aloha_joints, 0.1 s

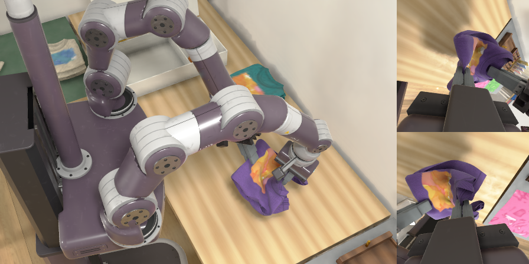R joints -8 29 39 68 14 52 -41, 474 -86 207, -15 17 -97, 63 -74 -23, 7. L joints -22 4 55 99 99 12 -34, 408 -2 205, 30 -35 -89, 58 -68 46, 6. Torso joints 785. Base. Camera 85 -753 1313, 14 61 -78, 97 -22 0
[-0.378, 0.066, 0.955, 1.722, 1.722, 0.217, -0.593, 0.06, -0.147, 0.508, 0.674, 1.188, 0.245, 0.909, -0.719, 0.07, 0.785, 0.000, 0.000, 0.000]

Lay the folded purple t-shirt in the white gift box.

[-0.376, 0.063, 0.957, 1.723, 1.724, 0.218, -0.594, 0.04, -0.150, 0.507, 0.674, 1.189, 0.244, 0.909, -0.717, 0.07, 0.785, 0.007, 0.015, 0.069]
